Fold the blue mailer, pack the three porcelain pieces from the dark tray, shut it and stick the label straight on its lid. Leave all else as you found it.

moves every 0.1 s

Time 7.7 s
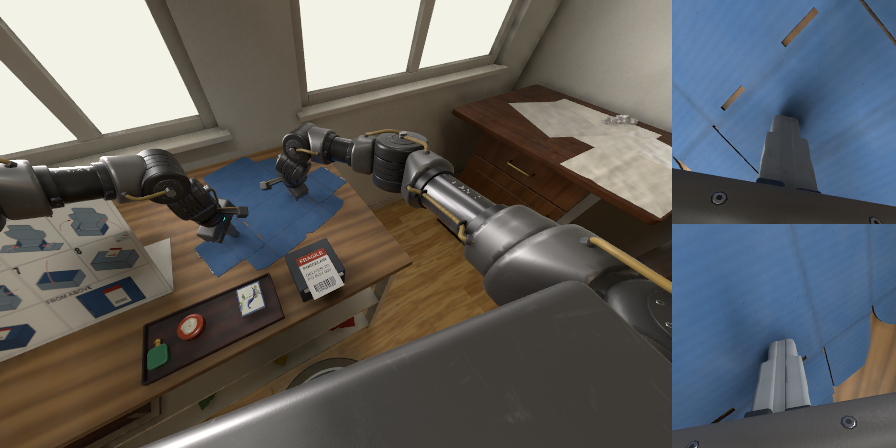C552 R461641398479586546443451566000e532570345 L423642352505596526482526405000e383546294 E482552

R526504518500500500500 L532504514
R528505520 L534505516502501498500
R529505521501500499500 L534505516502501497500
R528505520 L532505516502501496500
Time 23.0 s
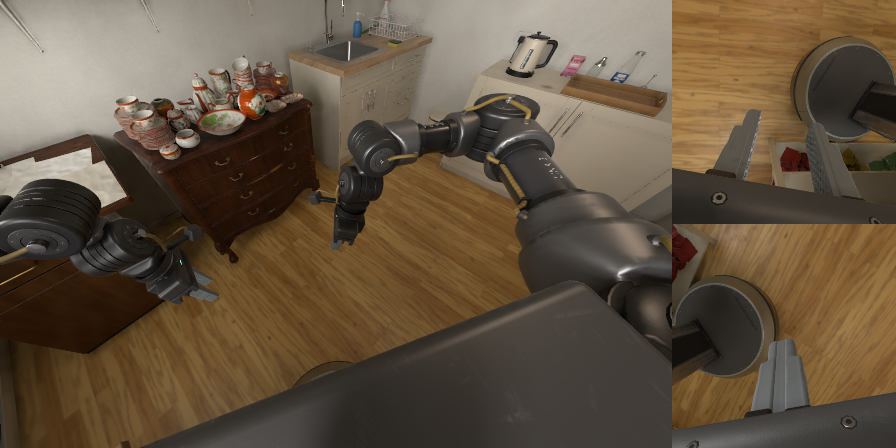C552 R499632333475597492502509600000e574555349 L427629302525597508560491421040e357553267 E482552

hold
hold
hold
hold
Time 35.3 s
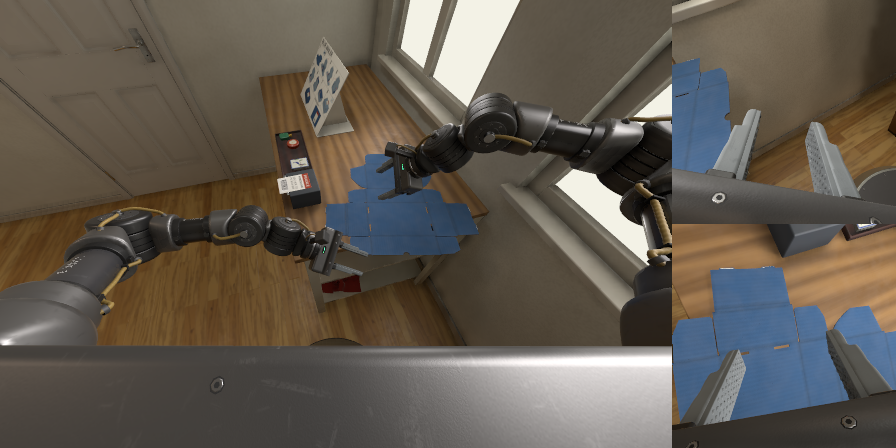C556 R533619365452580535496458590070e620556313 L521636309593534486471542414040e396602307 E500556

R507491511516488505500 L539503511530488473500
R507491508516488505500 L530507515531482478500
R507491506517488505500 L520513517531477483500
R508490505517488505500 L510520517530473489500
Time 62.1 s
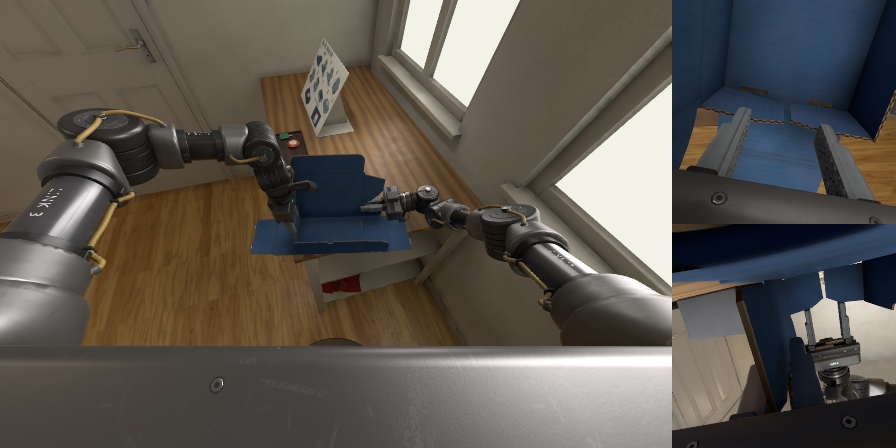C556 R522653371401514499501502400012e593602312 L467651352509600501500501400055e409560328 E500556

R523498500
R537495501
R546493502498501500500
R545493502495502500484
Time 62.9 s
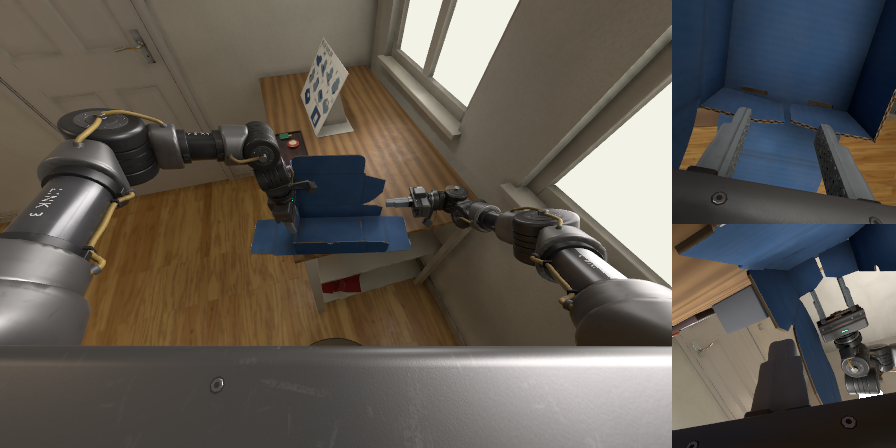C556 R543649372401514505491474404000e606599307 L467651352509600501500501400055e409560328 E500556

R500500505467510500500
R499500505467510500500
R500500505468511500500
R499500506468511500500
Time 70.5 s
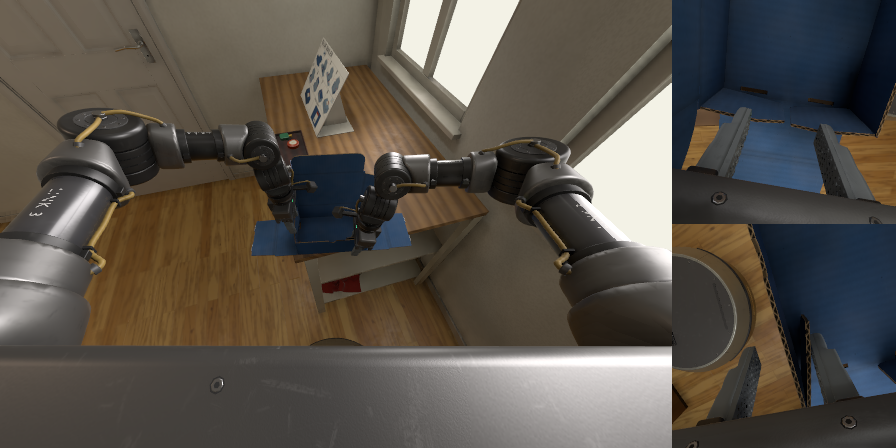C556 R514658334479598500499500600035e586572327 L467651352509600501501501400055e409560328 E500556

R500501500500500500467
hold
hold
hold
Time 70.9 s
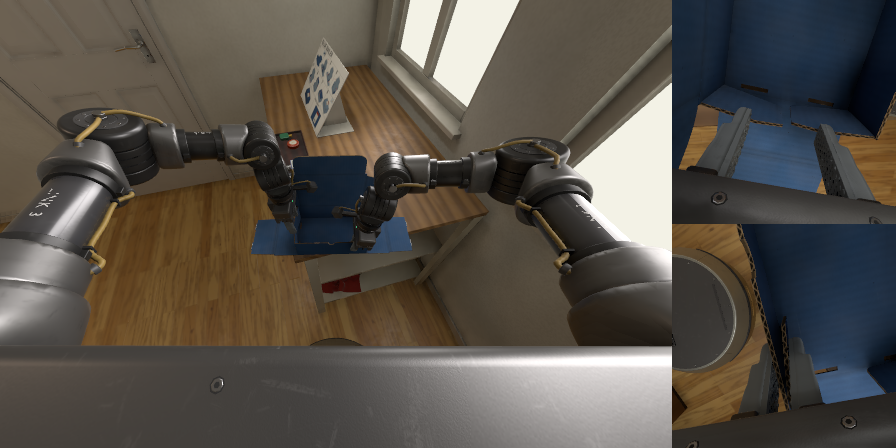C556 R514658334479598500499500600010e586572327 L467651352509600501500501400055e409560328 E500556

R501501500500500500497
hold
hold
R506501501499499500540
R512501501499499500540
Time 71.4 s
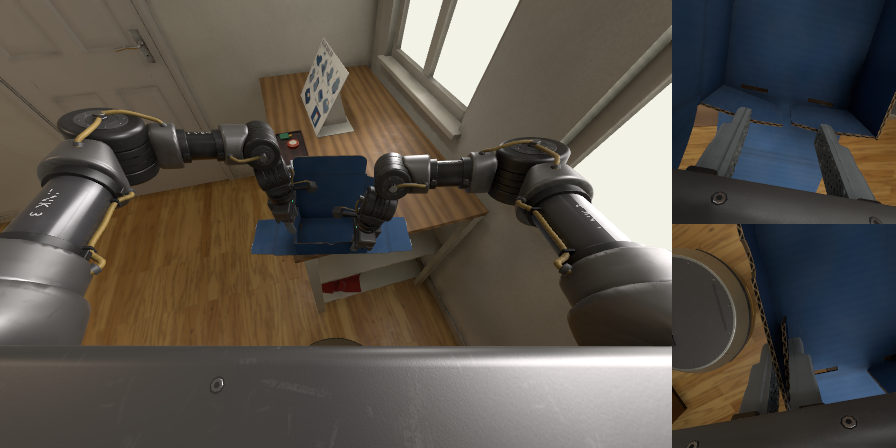C556 R514658334479598500499500600010e586572327 L467651352509600501500501400056e409560328 E500556

R520499502500499500540
R524495502500499499540
R523486504500499500540
R521477504500499500532
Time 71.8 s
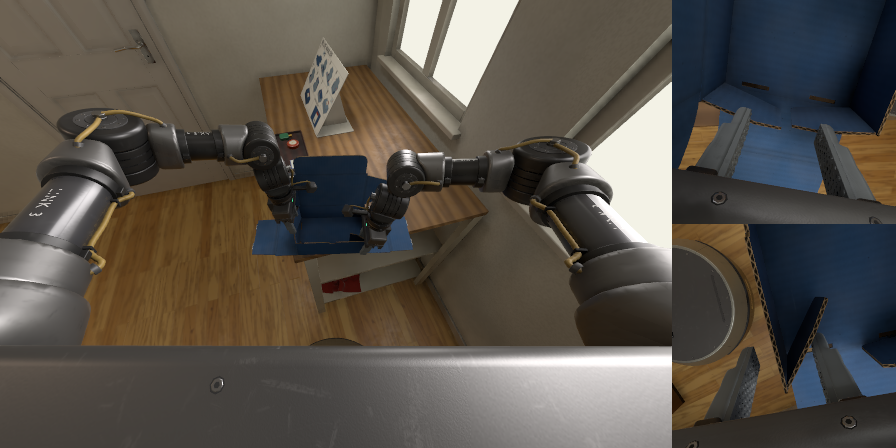C556 R521657335479598500498500600045e593570325 L467651352509600501500501400055e409560328 E500556

R518466503
R517461501499502501460
R527473496497513509460
R539491492496526519460
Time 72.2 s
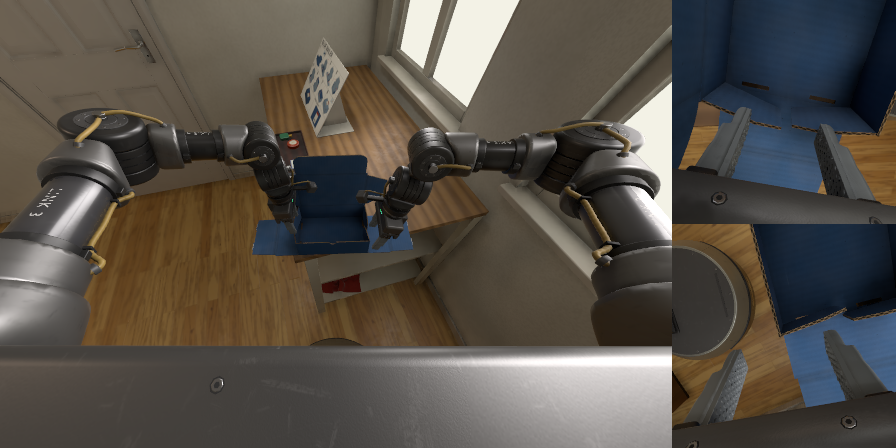C556 R530643335475597501503500600059e605563322 L467651352509600501500501400056e410560328 E500556

R549505488494534525460e594522434
R549507489493536526460e585523424
R538510492488535525470e564520430
R526515494484533525500
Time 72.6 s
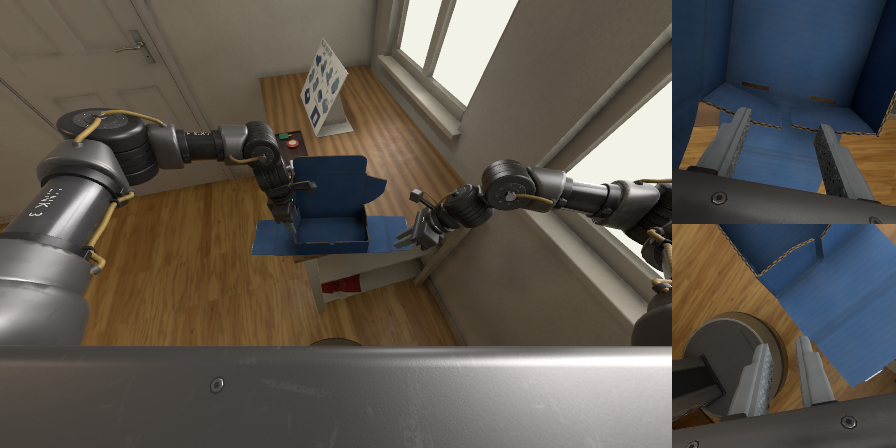C556 R547645330447584510544518588014e635571296 L466651352508600501501501400055e408560328 E500556

R519518496481531525500
R518519497481530525500
R519519497480531525500
R520519498480531525500
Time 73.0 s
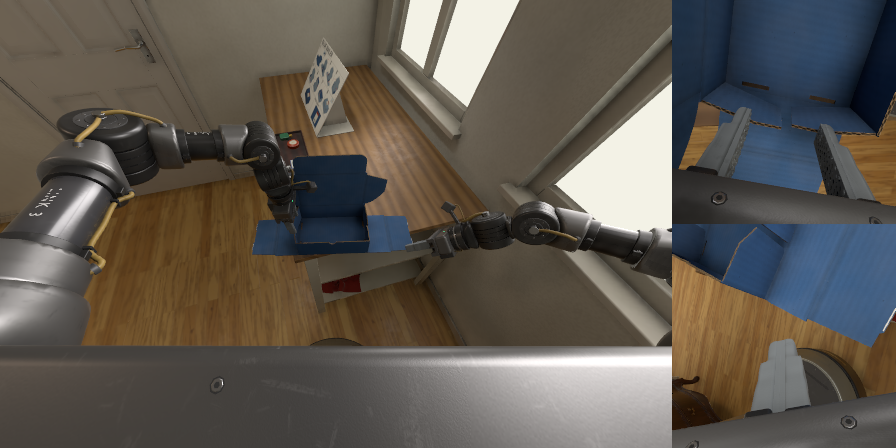C556 R554651329429569515562550561000e646578278 L467651352509600501500501400055e409560328 E500556

R520519498480531525500
R519520499481530524500
R516526500482526521500
R513534502486522518500
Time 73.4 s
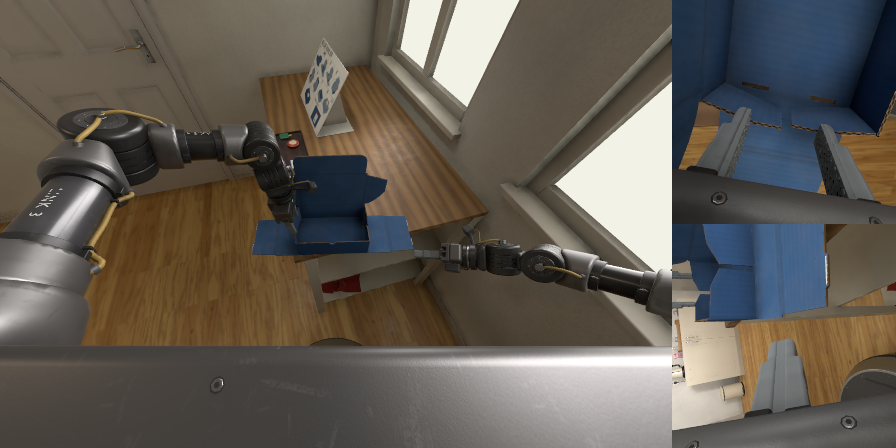C556 R562659328419548533554583513000e649585265 L467651352509600501500501400055e409560328 E500556

R505542505492513511500e487530498
R498543508e482529508
R492530518
R490515526
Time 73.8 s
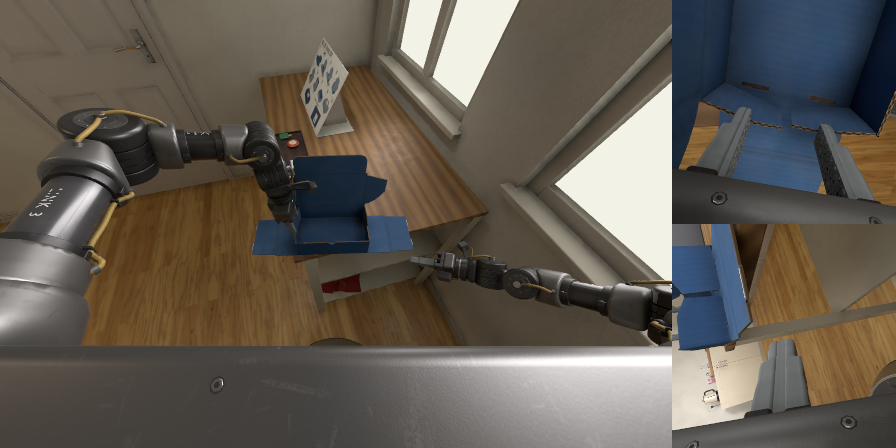C556 R563674330418542539546589502000e642596267 L467651352509600501500501400055e409560328 E500556

R491504531
R491498530499500499500
R496485522499501495500
R500472515500501491500
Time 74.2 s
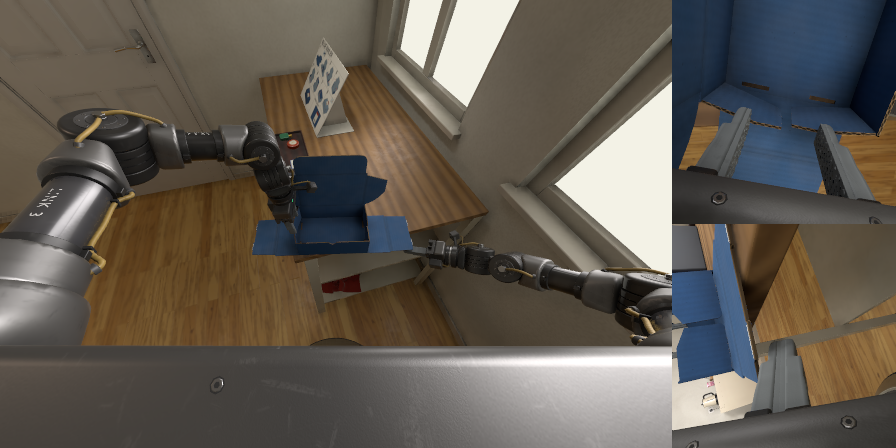C556 R560673341419544539548588501000e639598273 L467651352509600501501501400055e409560328 E500556

R502467514501500489500
R501470519500499490500
R499479529
R498486537e491493524
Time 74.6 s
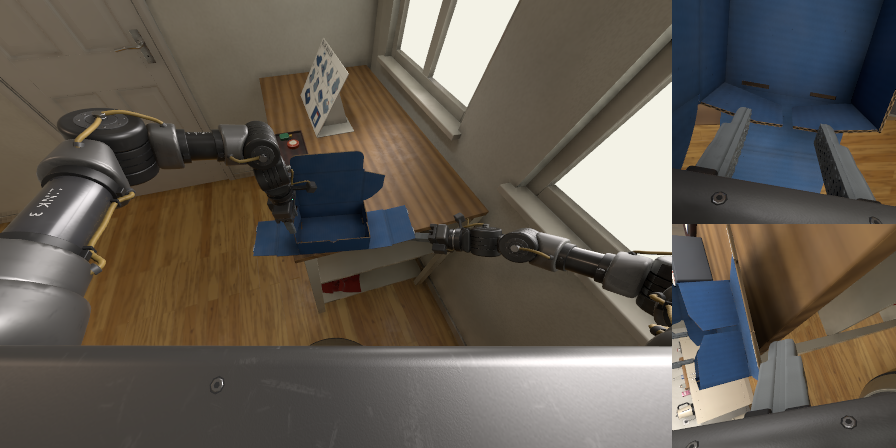C556 R561662348425553539559581502000e642589277 L467651352509600501501501400056e409560329 E500556

R495488539e487497525
R493484536500500501500e489496522
R488475524500500504500e494494514
R484468514500500506500
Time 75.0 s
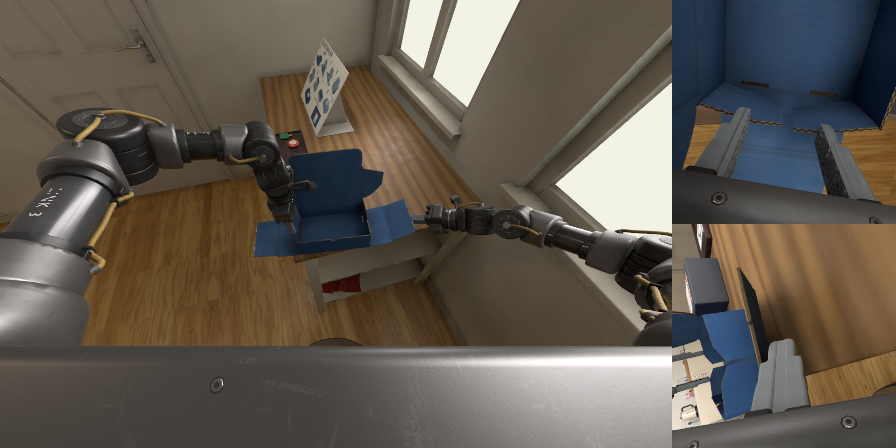C556 R559655361424552539557582502000e638588285 L466651352509600501501501400056e409560328 E500556

R479465506500501507500
R474468502499501508520
R468476500499500509500
R462484500500499510540
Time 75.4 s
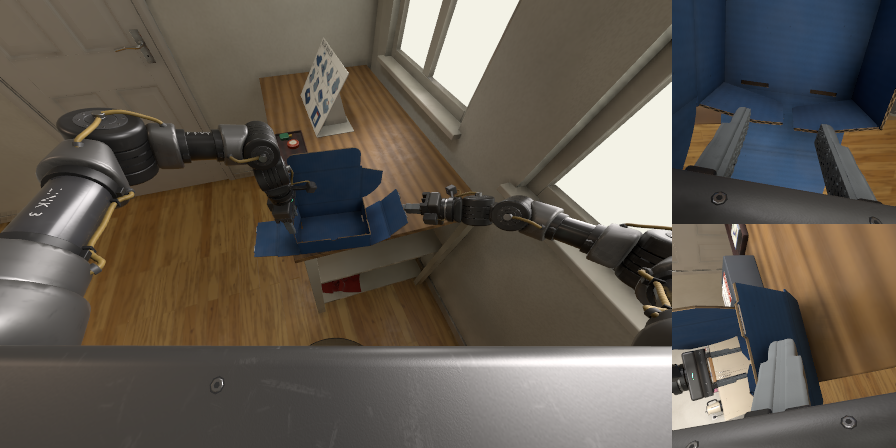C556 R549643362419544539548588501000e638587286 L466651352508600501501501400056e409560328 E500556

R459495500500500510540
R457503500500500509540
R458509500500500506540e478519512
R461510501500500502530
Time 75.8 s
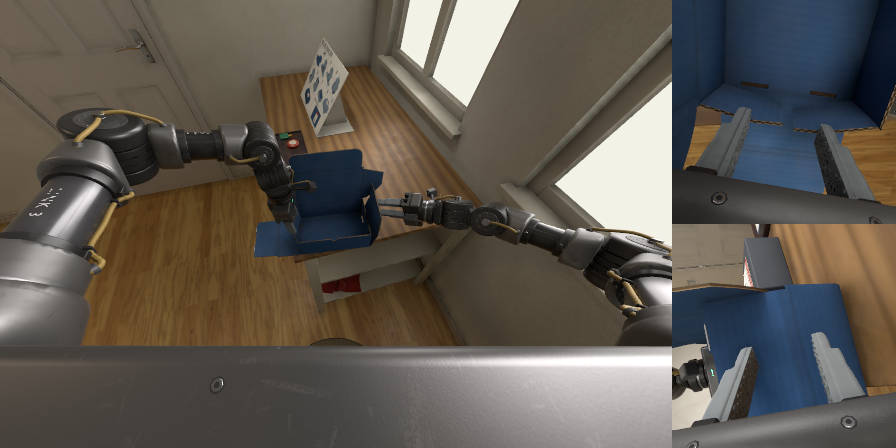C556 R533643361414534539538593501055e631595289 L467651352509600501501501400056e409560328 E500556

R475507501
R489504501
hold
hold
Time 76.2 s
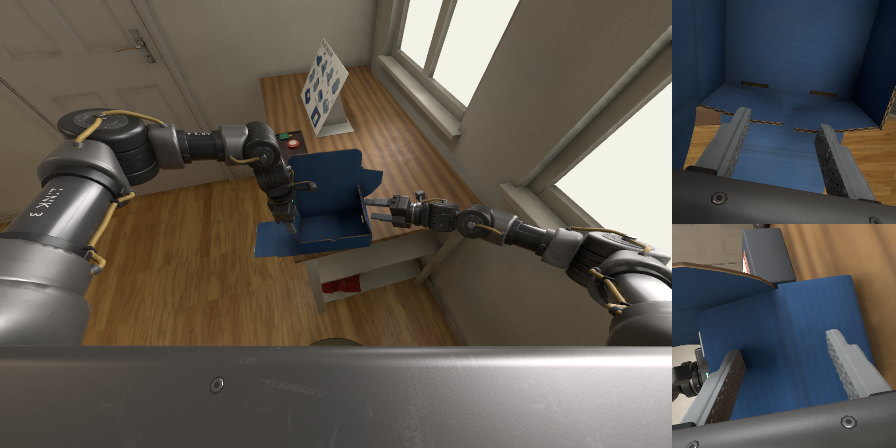C556 R527644361414534539538593501070e627597292 L467651352509600501501501400056e409561328 E500556

hold
R492502501500500492493
R486504501500500484494
R483505501500500479500
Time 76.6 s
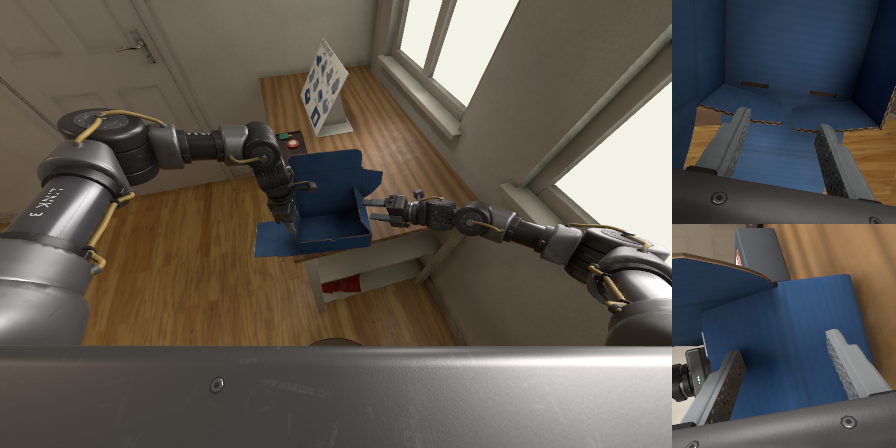C556 R525645361418541539546589501070e626595294 L466651352508600502501501400056e409561328 E500556

R487507501500500478500
R490508501500500478500
R492508501500499477500
R492509500500499478497
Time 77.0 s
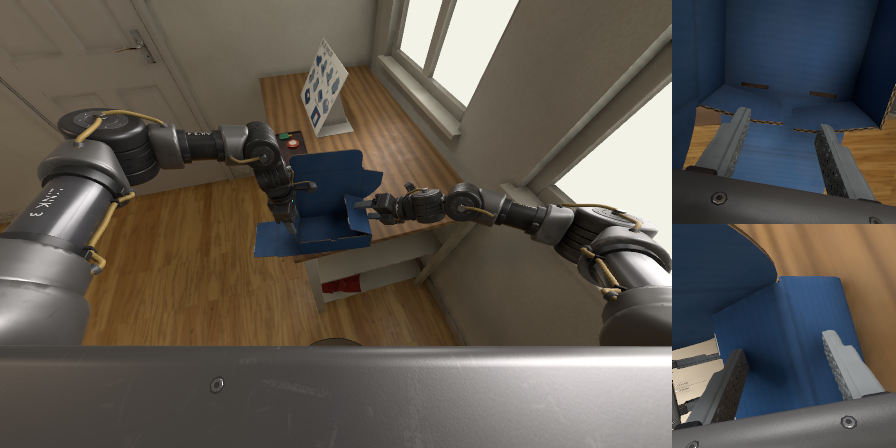C556 R522647361433563539569572501064e620590303 L466651352508600502501501400056e409560328 E500556

R492510501500499478500e474483529
R493512501501500479500e470483529
R493512501501500479490e466485528
R494512500500500479500
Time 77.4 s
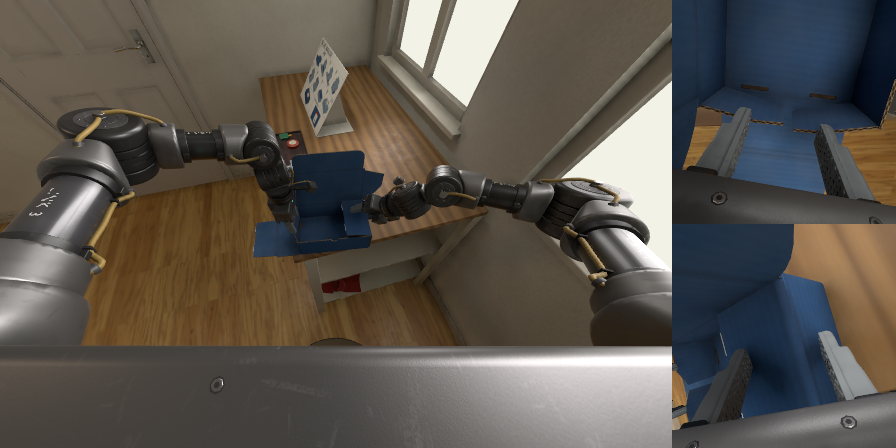C556 R521651361455579541587549502054e610583314 L466651352508600501501501400056e409560328 E500556

R494513500500499479500
R496515500500499479500
R497518501500499479484
R500521501499500479500
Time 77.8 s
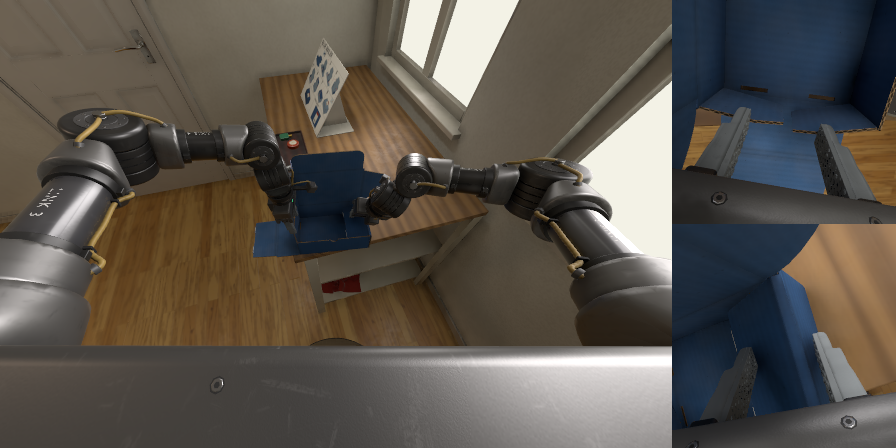C556 R521654361476588541597526502049e595579323 L467651352509600501501501400056e409560329 E500556

R500522500499500480490
R501519501501500486500
R501515501502500493500
R502512501502500497500
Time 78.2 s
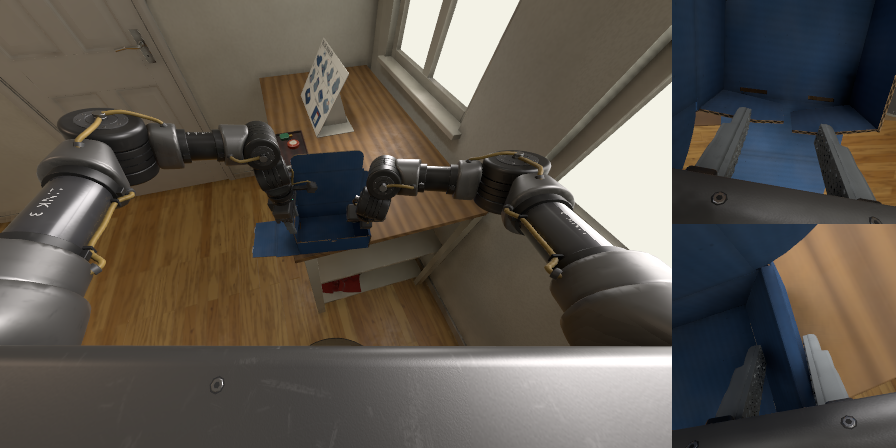C556 R522659361497591542600502502033e582579326 L467651352509600501501501400056e409560329 E500556

R504511500502500498494
R506505501503500499500e502501499
R506502501503500500494e506499499
R507499502503500500494
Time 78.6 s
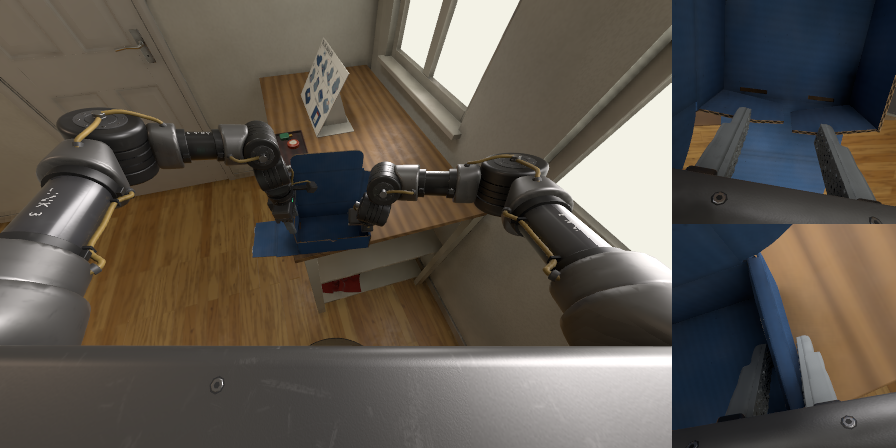C556 R524661361498589546600500503022e583579326 L467651352509600501501501400056e409560328 E500556

R507499501503500500500
R505500500503500500500
R501501499
R498502497501501500500
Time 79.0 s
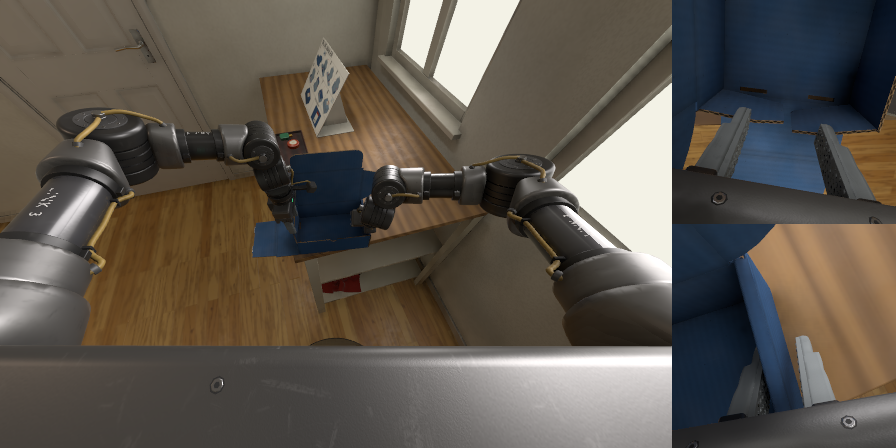C556 R525661361498587549600500503022e585580325 L467651352509600501501501400056e409560328 E500556

R497502497501501500500
R498502498
hold
hold
R500502501500500499478
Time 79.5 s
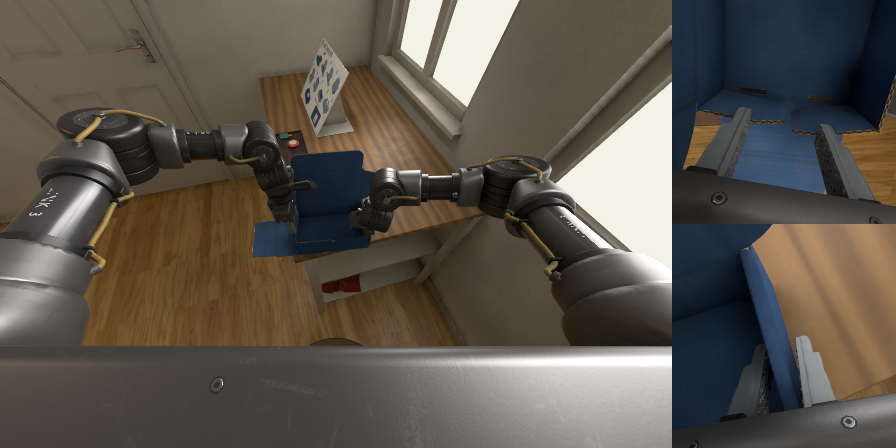C556 R524661360498586550600501502022e584581325 L467651352509600501501501400056e409560328 E500556

hold
hold
R500501501
hold
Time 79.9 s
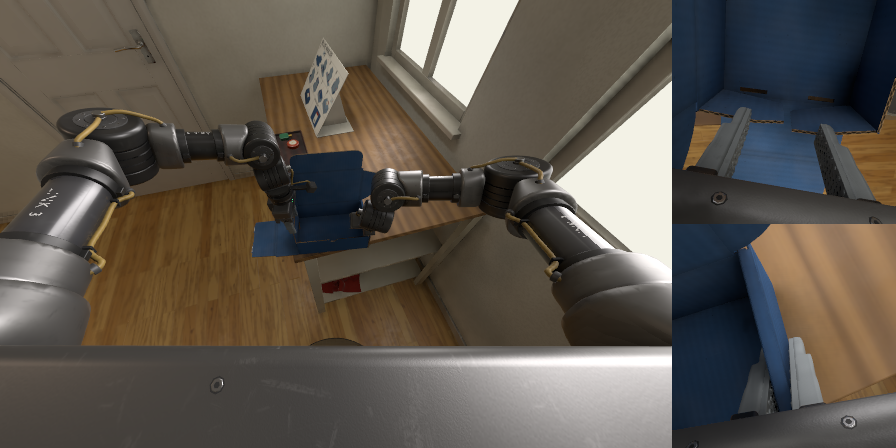C556 R524661360497586551600501504010e585581325 L466651352508600501501501400055e409560329 E500556

hold
R500502503499502499497
R500503503
R500505503
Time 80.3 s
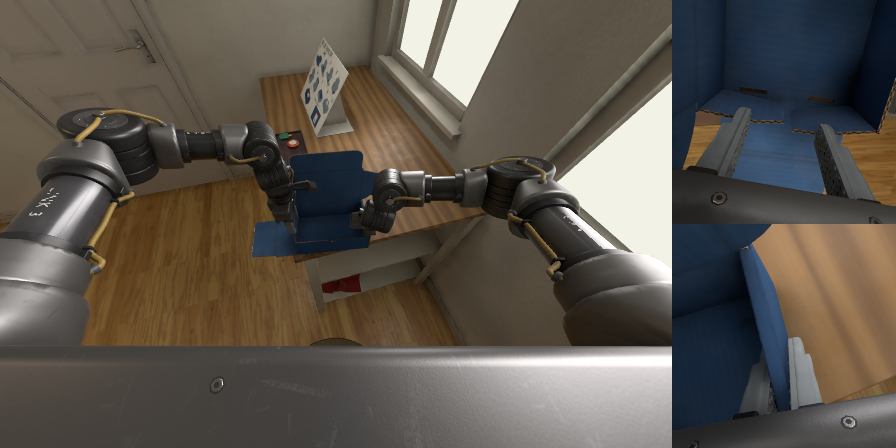C556 R524661359496586550600502505010e586581325 L467651352509600501501501400055e409560329 E500556

R500508503
R500511503
R500514503
R500516503
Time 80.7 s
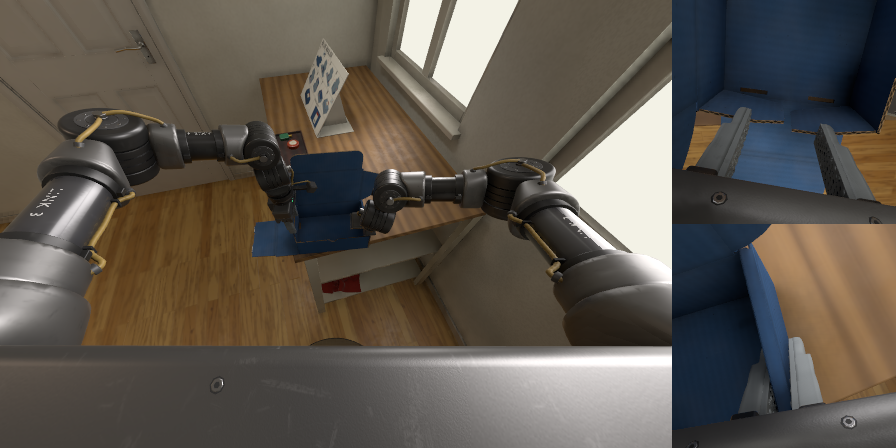C556 R524662360496586550600502505011e586581325 L467651352509600502501502400055e409561329 E500556

R500517502499502498507
R500517502
R500514502500502498500
R500515502
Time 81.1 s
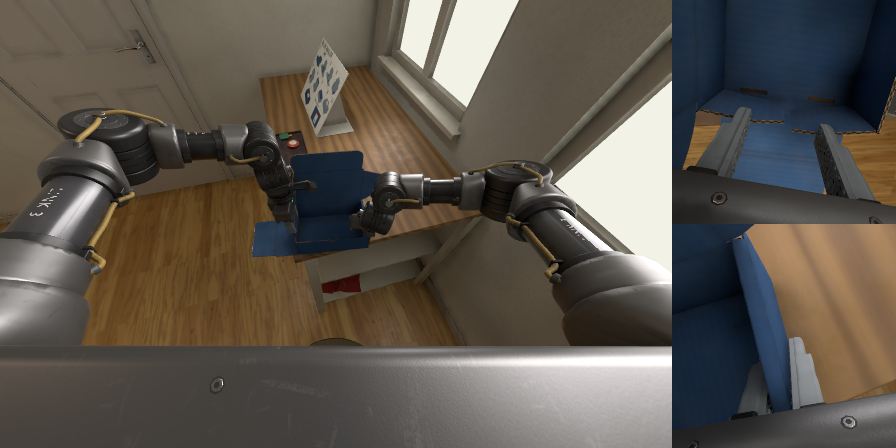C556 R524664360497587549600501504011e586583324 L467651352509600502501502400055e409560329 E500556

R500516503
hold
R500515503
hold
hold
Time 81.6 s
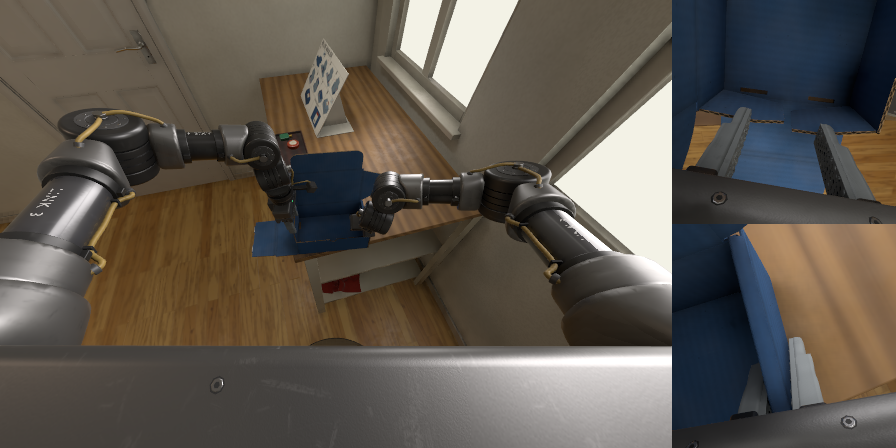C556 R525665360497587548600501504011e585583325 L467651353509600502501502400055e409560329 E500556

R499516503
R499517503
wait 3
R499518504
R499519504
hold
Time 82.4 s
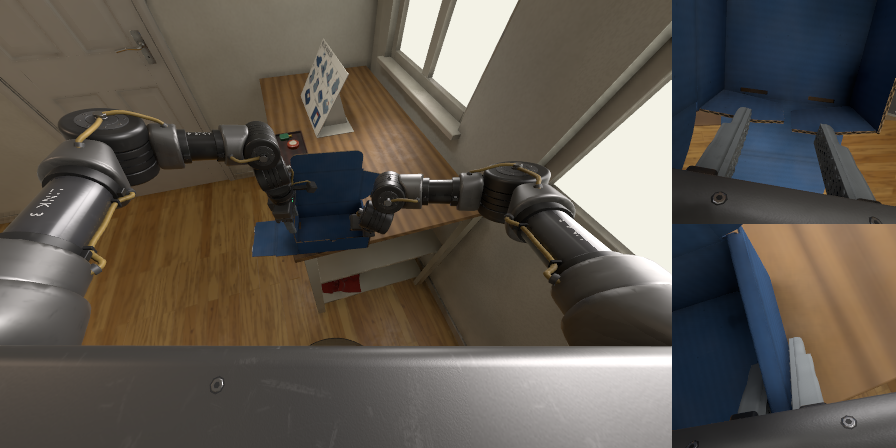C556 R524665360497588548600501504011e585583325 L467651353509600502501502400055e409561330 E500556

hold
hold
R499520504
hold
R499521504
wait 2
R499514504504502499490e494505499
R499507504
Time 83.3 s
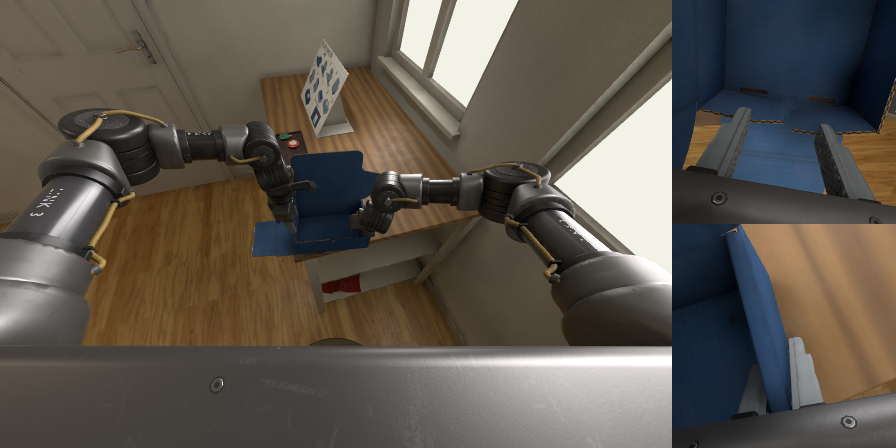C556 R525666360497588547600501504011e585583325 L467651353509600502501502400056e409561330 E500556

R499502506504501498500
R498497508504500498510
R497493511504498498507
R496491513504496499500
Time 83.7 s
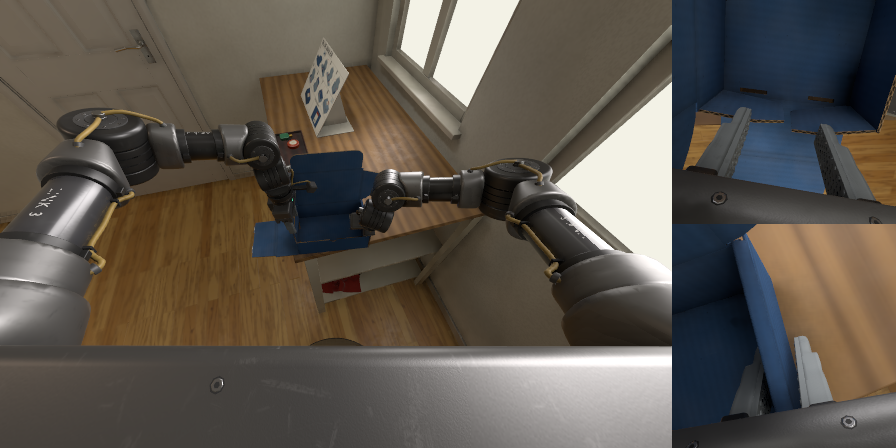C556 R524664360497588548600501505021e585581325 L467651352509600501501501400055e409560329 E500556

R496494514503495499500
R497494512501495499500
R498496508
hold
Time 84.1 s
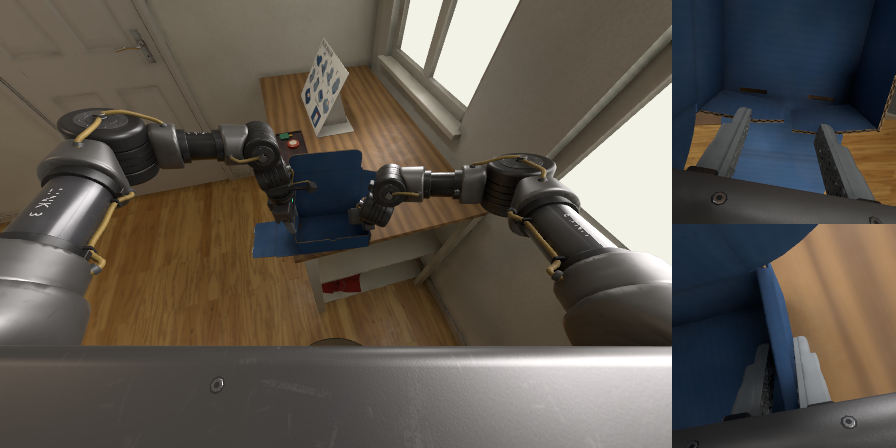C556 R523661364494587549599500511018e585579325 L467651352509600501501501400055e409560328 E500556

hold
R500500502501500500491
R500501502501500500491
R500501502500500500491
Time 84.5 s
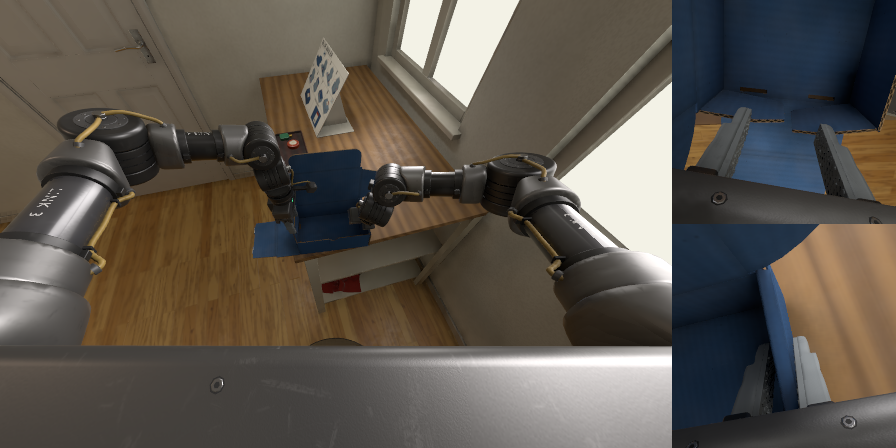C556 R524661365495586550599499511012e585579325 L467651352508600501501501400055e409560328 E500556

hold
R497501500500500501495
R497501500500500501495
R497501500500500501495
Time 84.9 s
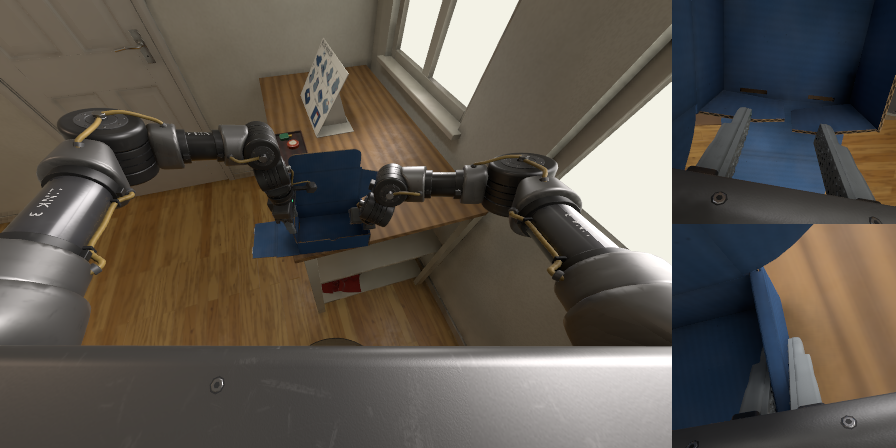C556 R524661365495586550599499511009e586579325 L466651352508600501501501400055e409560328 E500556

hold
hold
hold
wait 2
R497501501499500501507
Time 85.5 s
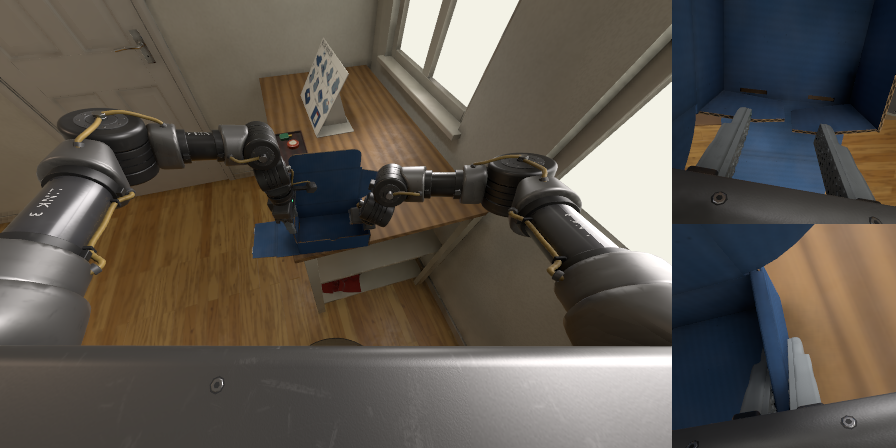C556 R524661365495586550599499512009e585579325 L466651352508600501501501400055e409560328 E500556

hold
R497504500499499501500
R497508500
R497511500499498501500
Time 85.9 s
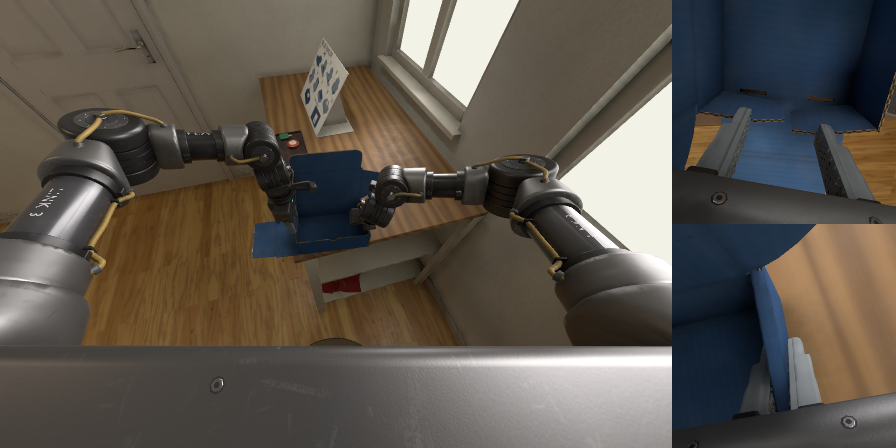C556 R524662365494586550599500512009e586580325 L467651352509600501501501400055e409560328 E500556

R496511500499498500500
R496513500
R497514500
R497514499
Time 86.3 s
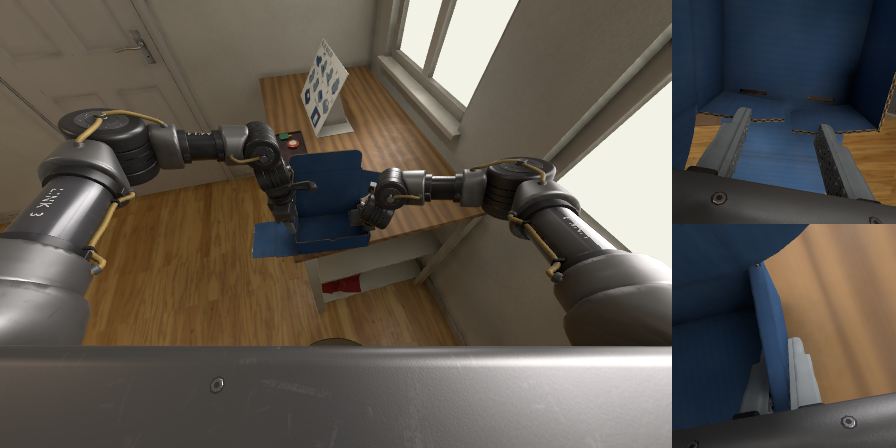C556 R523664365494586551599499513009e586581325 L466651352509600501501501400055e409561329 E500556

R497515499
R497516499
R497517499
hold
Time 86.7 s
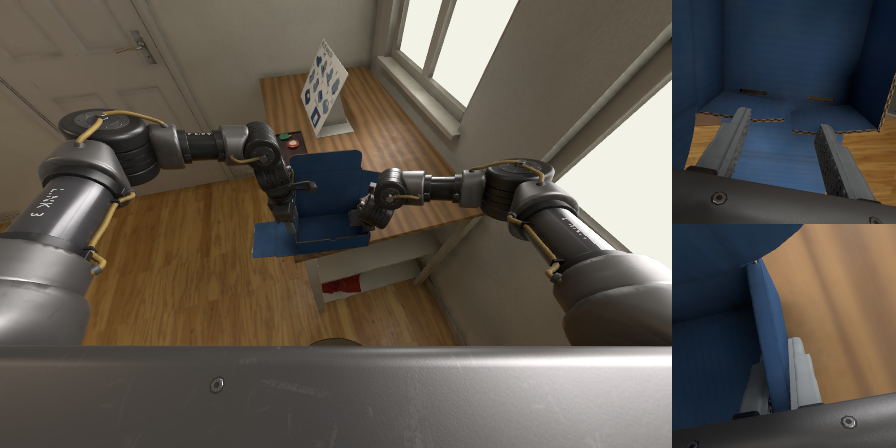C556 R523665366494587550599499513009e586582325 L466651352509600501501501400056e409561329 E500556

hold
hold
R497517500
R497518500
Re499507498
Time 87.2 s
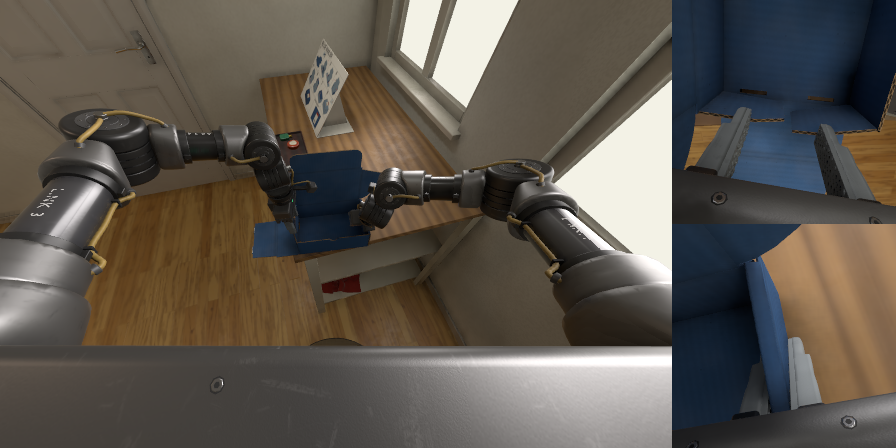C556 R524665366494587549599500513009e586582325 L467651353509600501501501400056e409561329 E500556

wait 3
R497518500
R497520500
hold
hold
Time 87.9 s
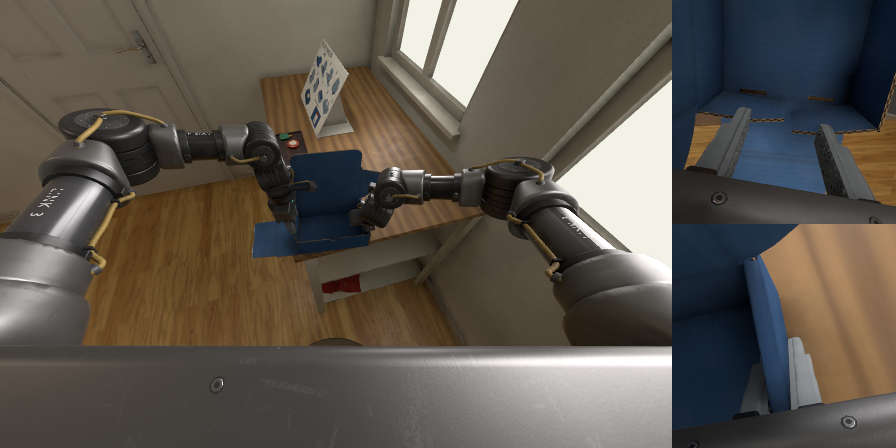C556 R524665366494587548599500513009e586581325 L467651353509600501501501400056e409561329 E500556

hold
R497520501
R497521501
hold
hold
R497521501
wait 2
R497521501502499500509
hold
R497522501
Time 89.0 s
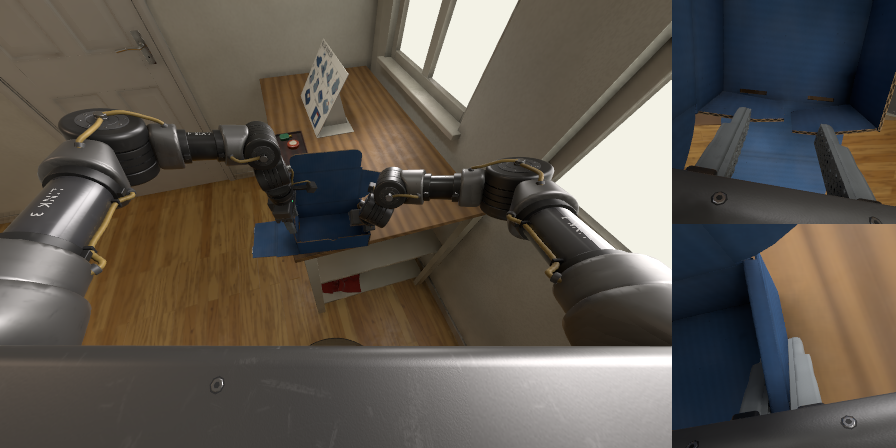C556 R524665366494588548599500513010e585581326 L467651353509600501501501400056e409561330 E500556

R498522501
R498523502
R499523502
hold
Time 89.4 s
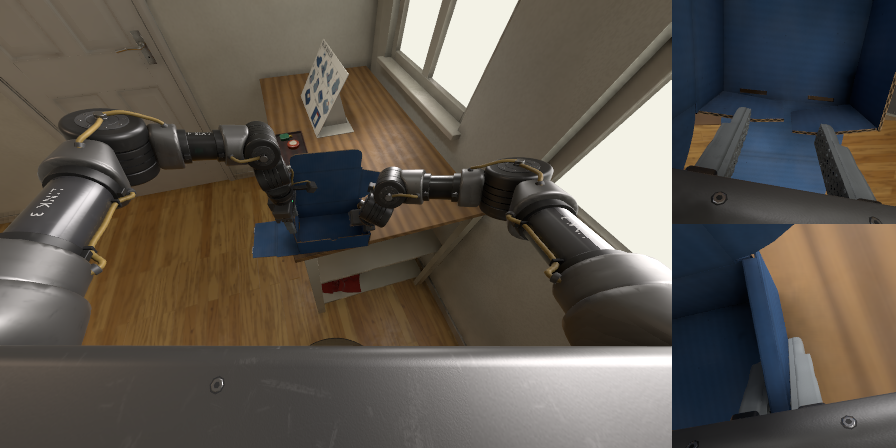C556 R524666366494588547599499513010e585581326 L467651353509600502501502400056e409561330 E500556

R499522502504499501500 L499508500
hold
hold
hold
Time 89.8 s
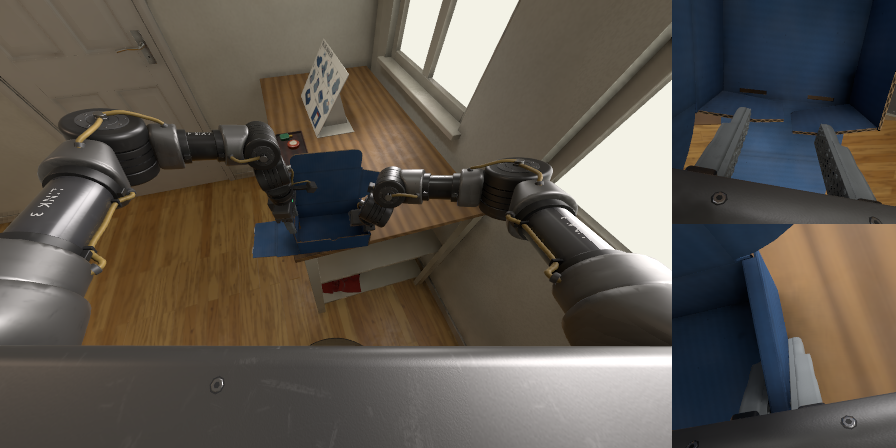C556 R524666365494588546599499513010e585581326 L467651353509600501501501400056e409561330 E500556

R498516502504499501490 L501498498498496500460
R498510502 L502489496498492500460
R497503502 L504480495499490500460
R497498502 L501475496500488498460e491482499
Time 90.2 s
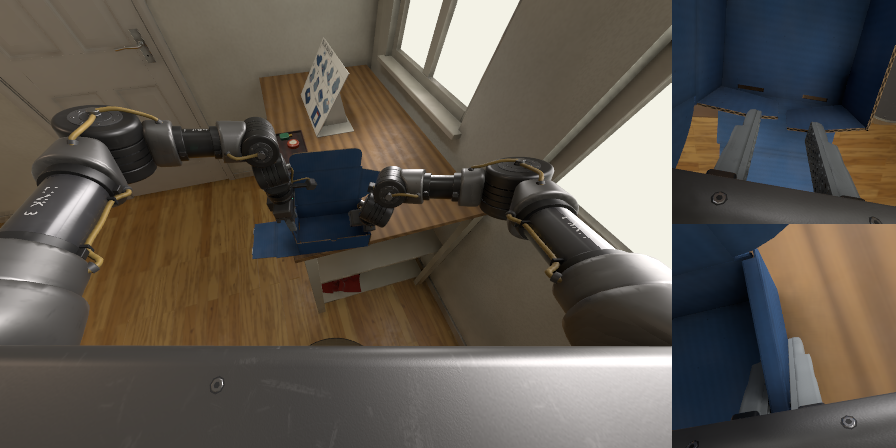C556 R524665364494588546599499514009e586581324 L467647350509600501509500400032e408558328 E500556

R497497502504499502500e503497500 L482476494502482489468e454486484
R499498500503500501500 L461479493503474479500
R500500498501501500500 L445480493504468473500
R498501495500503499500 L443484494503467472500
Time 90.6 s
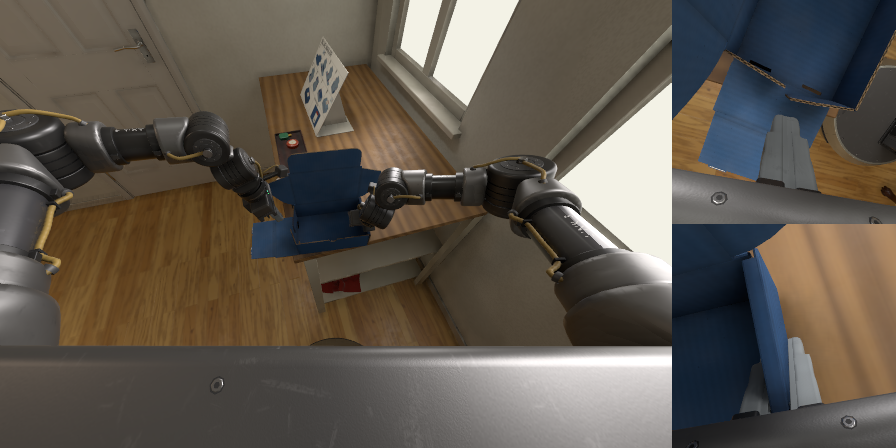C556 R522664364492587549599500515009e585580324 L458639347525597508534499406000e381557316 E500556

R500501495500504500500 L450494499498466474500
R503501495501505500500 L459505503492466477500
R504501495501505500500 L464514507486466478500
R502501495500504500500 L465518508484466478500e475515462
